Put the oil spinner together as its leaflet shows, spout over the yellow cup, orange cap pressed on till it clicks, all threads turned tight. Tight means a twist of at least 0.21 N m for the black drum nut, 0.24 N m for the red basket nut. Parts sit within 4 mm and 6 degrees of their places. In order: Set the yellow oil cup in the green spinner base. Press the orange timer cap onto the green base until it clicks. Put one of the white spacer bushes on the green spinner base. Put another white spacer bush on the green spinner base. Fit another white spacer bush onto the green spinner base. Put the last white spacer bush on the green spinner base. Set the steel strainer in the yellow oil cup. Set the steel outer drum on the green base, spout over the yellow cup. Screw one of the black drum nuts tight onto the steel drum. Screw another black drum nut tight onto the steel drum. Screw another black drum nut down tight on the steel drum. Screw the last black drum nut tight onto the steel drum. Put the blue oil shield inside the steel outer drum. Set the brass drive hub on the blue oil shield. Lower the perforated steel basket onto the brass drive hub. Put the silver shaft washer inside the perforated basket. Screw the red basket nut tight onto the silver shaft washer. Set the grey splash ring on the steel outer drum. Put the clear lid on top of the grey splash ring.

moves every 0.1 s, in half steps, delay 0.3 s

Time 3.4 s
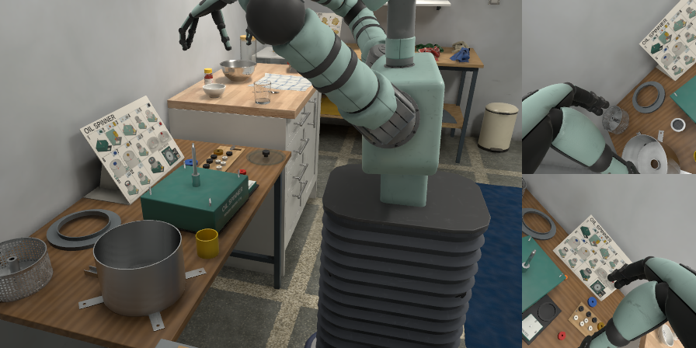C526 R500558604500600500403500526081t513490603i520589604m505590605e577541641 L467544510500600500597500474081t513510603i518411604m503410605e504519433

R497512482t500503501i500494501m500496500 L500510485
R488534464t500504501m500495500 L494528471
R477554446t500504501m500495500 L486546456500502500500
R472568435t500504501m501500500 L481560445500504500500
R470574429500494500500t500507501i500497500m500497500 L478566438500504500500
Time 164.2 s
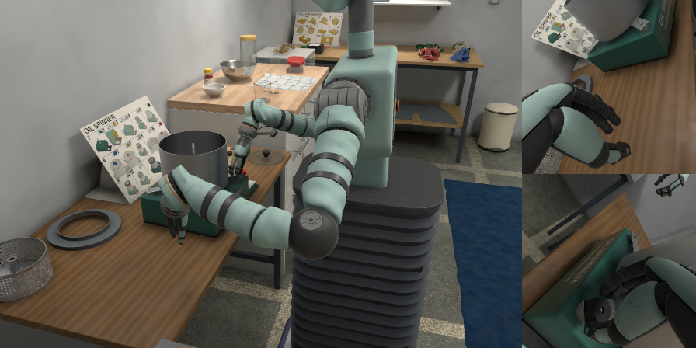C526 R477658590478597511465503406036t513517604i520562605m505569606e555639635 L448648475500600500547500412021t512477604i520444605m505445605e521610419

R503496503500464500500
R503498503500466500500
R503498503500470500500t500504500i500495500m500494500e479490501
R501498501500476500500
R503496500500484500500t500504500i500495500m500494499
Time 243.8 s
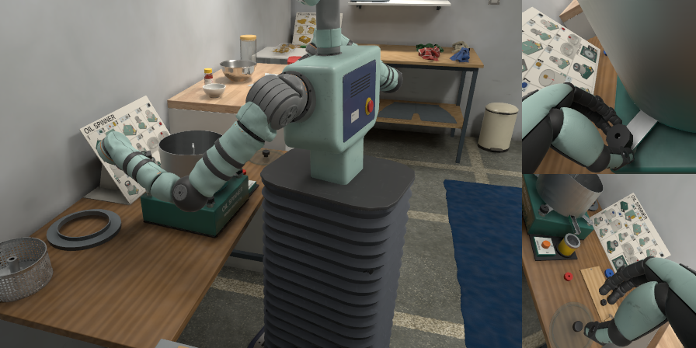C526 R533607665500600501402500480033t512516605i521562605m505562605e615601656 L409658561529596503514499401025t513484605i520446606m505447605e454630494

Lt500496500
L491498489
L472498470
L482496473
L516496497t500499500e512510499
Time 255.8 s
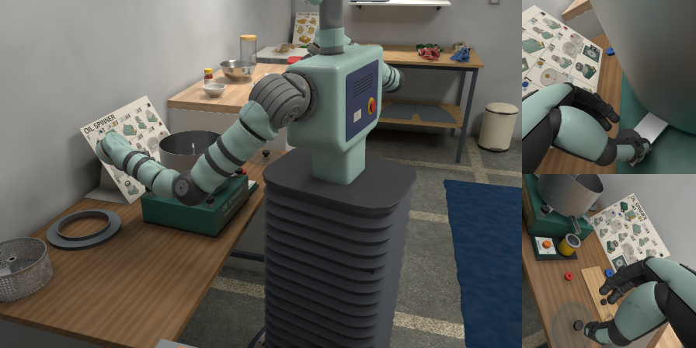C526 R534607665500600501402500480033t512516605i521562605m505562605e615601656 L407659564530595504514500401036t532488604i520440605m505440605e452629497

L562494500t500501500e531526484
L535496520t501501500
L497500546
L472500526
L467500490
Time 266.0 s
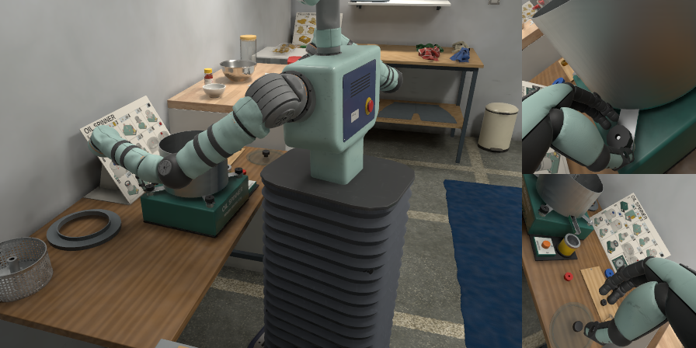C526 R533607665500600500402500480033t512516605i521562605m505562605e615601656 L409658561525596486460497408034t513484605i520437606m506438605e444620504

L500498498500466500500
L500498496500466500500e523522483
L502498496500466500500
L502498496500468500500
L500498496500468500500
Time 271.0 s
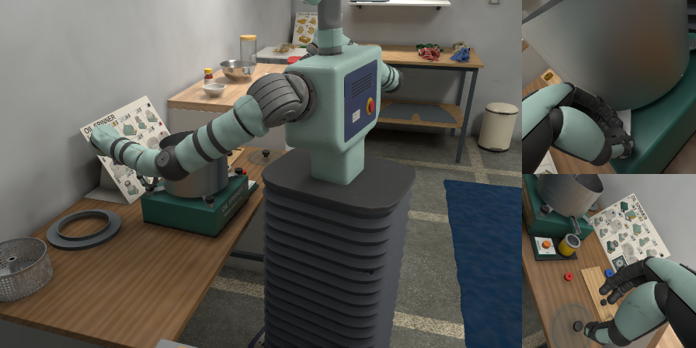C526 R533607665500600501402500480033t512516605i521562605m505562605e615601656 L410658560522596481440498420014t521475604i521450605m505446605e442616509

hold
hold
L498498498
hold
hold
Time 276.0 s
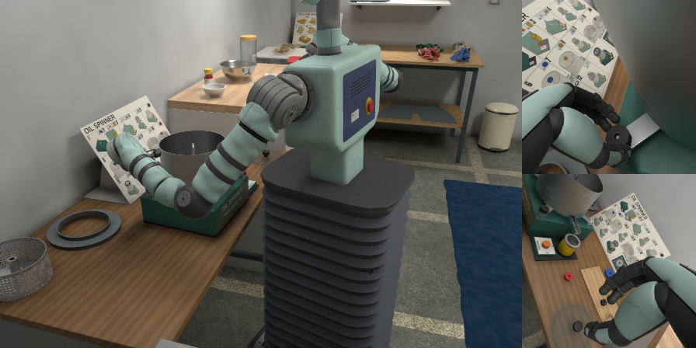C526 R533607665500600501402500480033t512516605i521562605m505562605e615601656 L409658561528596509538497408026t513480605i520442605m505442605e457631487

Lt500495499i499501499m500501499
Lt501489498i499503499m500505499
Lm500505499
L500498498t501490498i499505499
Lt501489497i499506498m500506497
Lt501487496m500507497
Li499506498
Lt501487497m499506498
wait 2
L500496498500504500500
L500498498500514500500
L500498500500522500500
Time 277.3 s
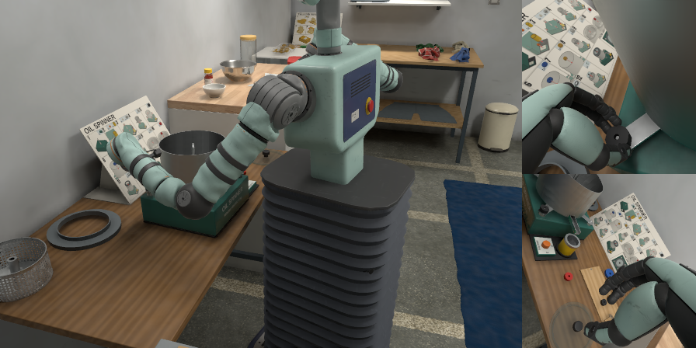C526 R533607665500600501402500480033t512516605i521562605m505562605e615601656 L409658561528596509538497408021t513479604i520447605m505445605e457631488

L500496500500528500500
L500496500500532500500t499485496i499506498m500507498
L500496500500534500500t498486496m500506498
L500496500500536500500t497487497i499505499m500505499e480484527
L500496500500534500500t496485496i499506499m500505498
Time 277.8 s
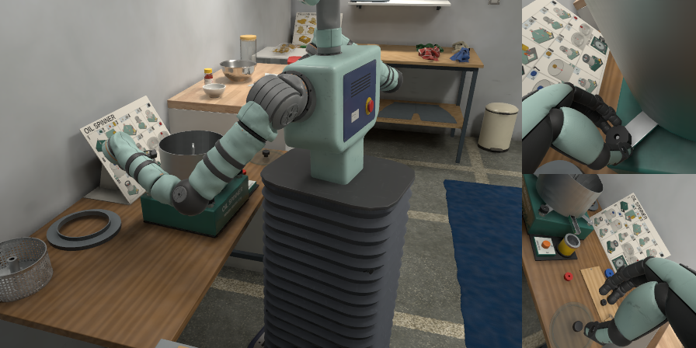C526 R533607665500600501402500480033t512516605i521562605m505562605e615601656 L409658561529596504523497403020t515479604i520447605m505446605e454629489

L500496500500534500500t495483495i499507498m500506498
L500498500500536500500t494481494i499508497m500507497
L500498500500536500500t492482494
L502498500500534500500m501507497
L502498498500536500500t489482494
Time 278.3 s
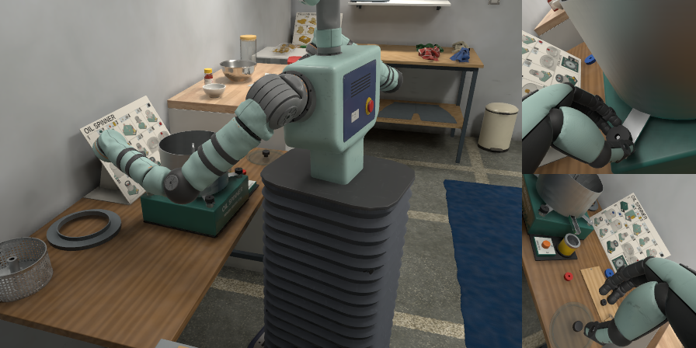C526 R533607665500600501402500480033t512516605i521562605m505562605e615601656 L409658561529596496494497400019t518478604i520447605m504447605e448624496

L500500498500536500500t495481494i499509498m501508497
L500502500500536500500
L502504498500536500500
L502504496498534502500
L504504496498534502500
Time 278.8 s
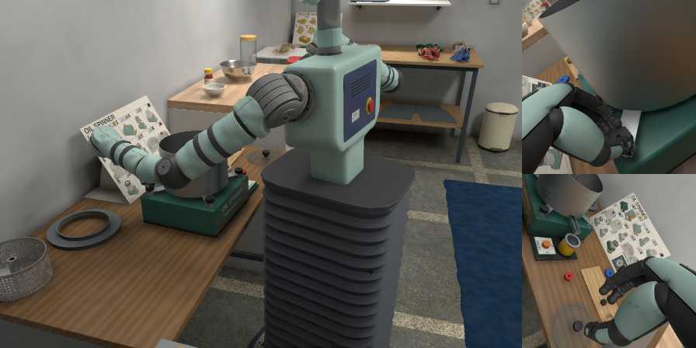C526 R533607665500600501402500480033t512516605i521562605m505562605e615601656 L409657561526596486459498409013t518474603i520449604m505447604e443618503

L502504494500530500500
L500504494500522500500
L500504494498514502500
hold
hold
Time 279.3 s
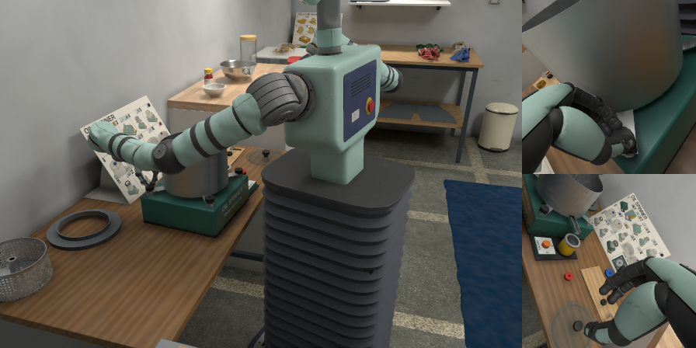C526 R533607665500600500402500480033t512516605i521562605m505562605e615601656 L409657561521596479435498424012t521474604i520451604m505449604e440612512

L500498496500500500500
hold
hold
hold
L502498498500500500500
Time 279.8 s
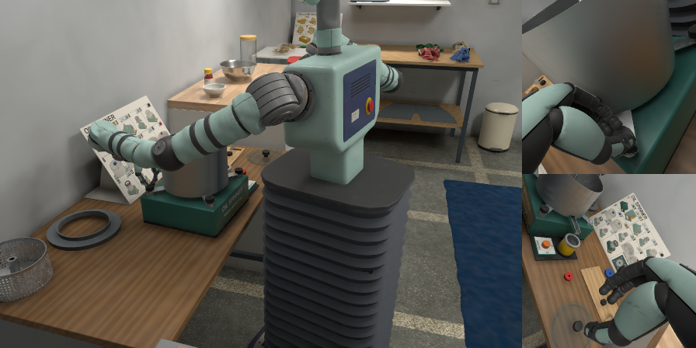C526 R533607665500600500402500480033t512516605i521562605m505562605e615601656 L409657561520596478429498429012t521474604i520451604m505448604e439611513

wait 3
Lt496484494
Lt496487496i499503499m499505498
Lt494497498i500496500m500499499
Lt492507500i500489501m500492501
Lt492510501i501487501m500490501
Lt493511501m500491501
L500498498t494510501
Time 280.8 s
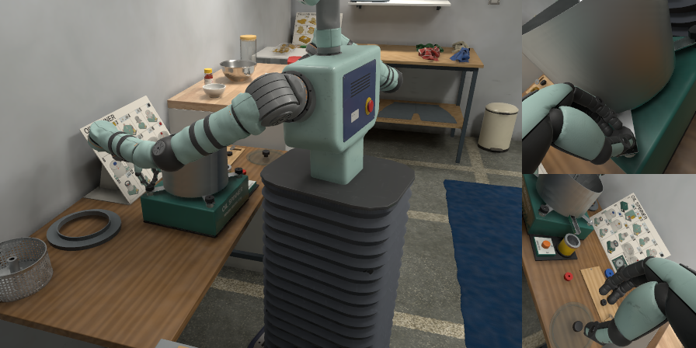C526 R533607665500600501402500480033t512516605i521562605m505562605e615601656 L409657561520596478429498429012t521474604i519451604m505448604e439611513

Lt496506500m500499500
Lt500501500
Lt501498500
Lt502497500
hold
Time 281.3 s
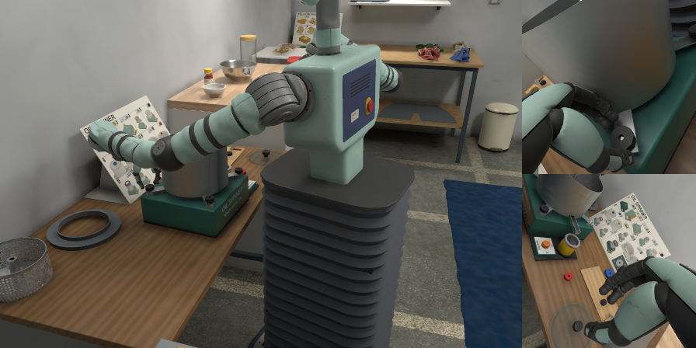C526 R533607665500600500402500480033t512516605i521562605m505562605e615601656 L409657562520596478429498429036t511486605i520438605m505438605e439611513

hold
L500502496500494502500
L500506494500484502500
L500502494500474500500
L500498494500468500500
L500498496500466500500
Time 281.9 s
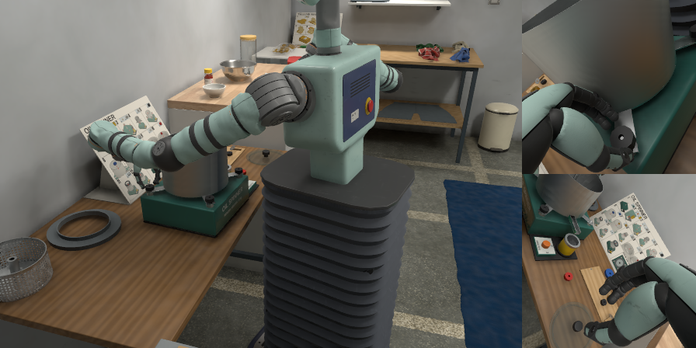C526 R533607665500600500402500480033t512516605i521562605m505562605e615601656 L409657561519596478431498428034t513484604i520438605m505438605e440612512

L500498496500466500500
L500498496500466500500
L500498496500466500500
L500498496502466500500
L500498496502466500500
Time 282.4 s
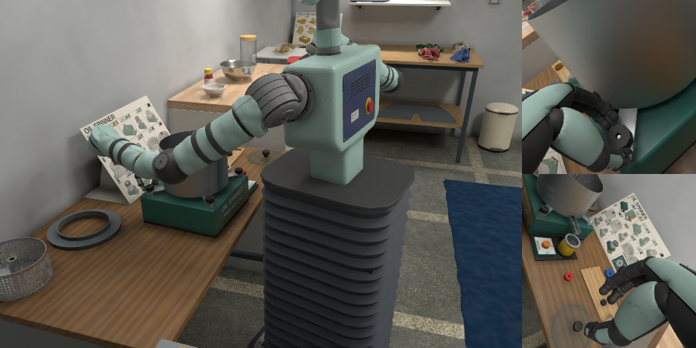C526 R533607665500600500402500480033t512516605i521562605m505562605e615601656 L409658561524596483451497413033t513484604i520438605m505438605e442617504

L500498496500466500500
L500496498500466500500
L502498496502466500500
L502498496502466500500e523522481
L502498496500466500500
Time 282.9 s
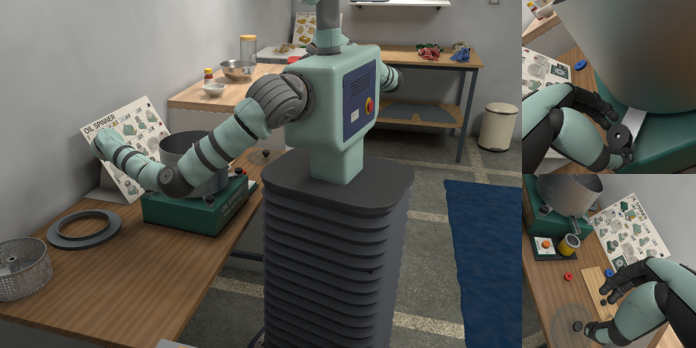C526 R533607665500600500402500480033t512516605i521562605m505562605e615601656 L409658561528596492483497402033t513484604i520438605m505438605e446622496

L502498496500468500500
L500498496500468500500
L500498498502470500500
L502498498502476500500
L502496498500482500500
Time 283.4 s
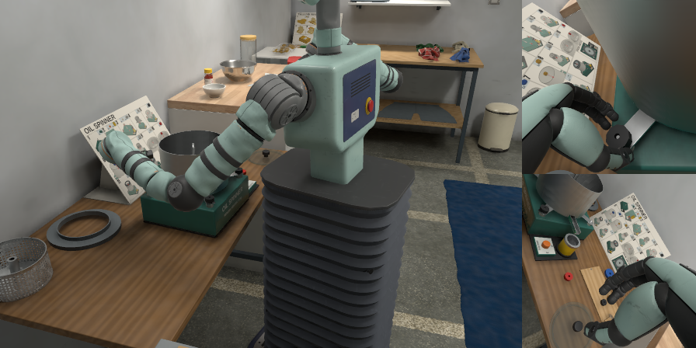C526 R533607665500600501402500480033t512516605i521562605m505562605e615601656 L409658561529596503518497402033t513484604i520438605m505438605e452628489

hold
L500498498500498500500
hold
hold
Lt500497500i500502500m500502500
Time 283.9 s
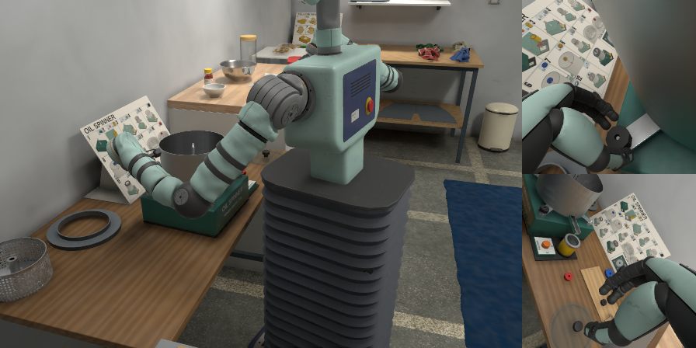C526 R533607665500600501402500480033t512516605i521562605m505562605e615601656 L409658561528596509538497407033t513484604i520438605m505438605e456630486

Lt500495500i500504500m500505500
Li500504500
Lt500496500i500504500m500505500
Lt500501500i500504500m500505500
Li500504500m500505500
Li500504500m500499500
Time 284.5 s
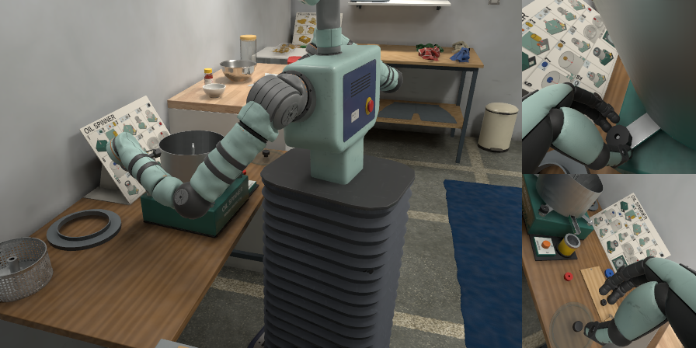C526 R533607665500600501402500480033t512516605i521562605m505562605e615601656 L409658561528596509538497407027t513481605i520441605m505442605e456630486

Li500504500m500499500
Lt500498500i500501500m500501500
Lt501491498i499502499m500505498
Lt501487497i499504498m500507497
Lt501489498m500506498
Lt501488498i499506499m500507498
Lt501487497i499506499
Lt501486496m499508497
Li499506498
Lt501486496
Lt501485496i499507498m500508497
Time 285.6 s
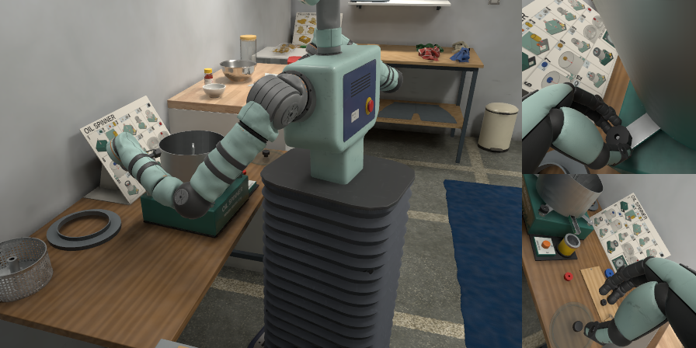C526 R533607665500600501402500480033t512516605i521562605m505562605e615601656 L409658561528596509538497407021t513479605i520446605m506445605e456630486

hold
L500496498500508500500
L500496498500518500500
L500496498500526500500
L500496500500532500500t500484496m500508497
L500496500500534500500t499482494i498508497m500509496
L500496500500534500500t498481494
L500496500500534500500
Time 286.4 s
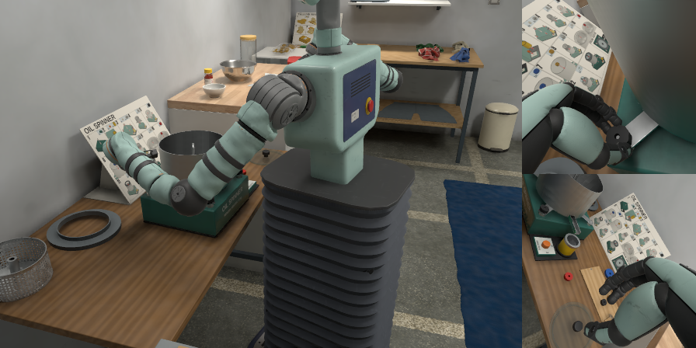C526 R533607665500600501402500480033t512516605i521562605m505562605e615601656 L409658561529596505526497404020t514479604i520447605m505446605e453628488

L502496500500534500500t495481494
L502496498500534500500
L502496498500536500500t492481494m500508497
L502496498500536500500e482484537
L500498498500536500500t489482494
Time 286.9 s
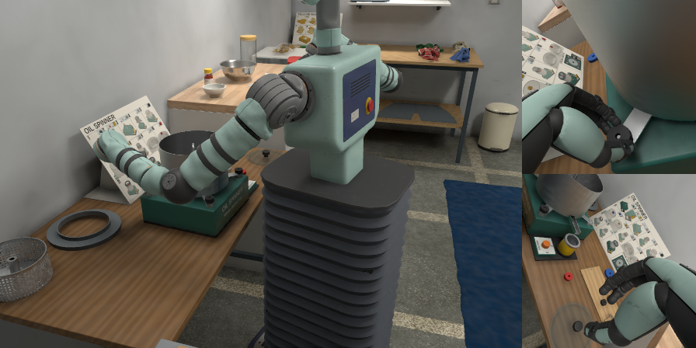C526 R533607665500600501402500480033t512516605i521562605m505562605e615601656 L409658561529596496494497400019t518478604i519447605m505447604e448623493

L500500498500534500500t496482494i499510497m500510496
L500504498500534500500
L502504498500536500500
L502504496498536500500
L502504496498534502500
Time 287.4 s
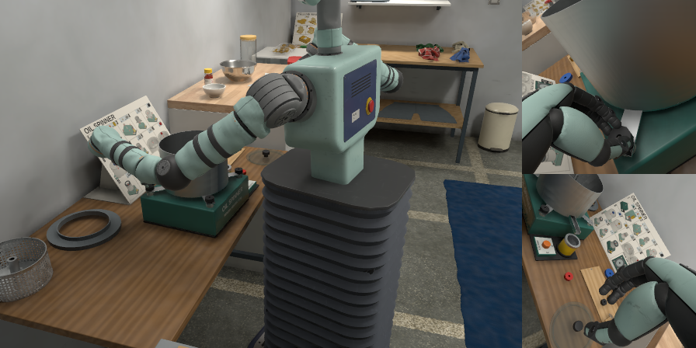C526 R533607665500600501402500480033t512516605i521562605m505562605e615601656 L409657561526596487462498407013t518474603i519449604m505447605e443618502

L502504494500532502500
L502504492500526500500
L502504492498518500500
L500504492498510502500
hold
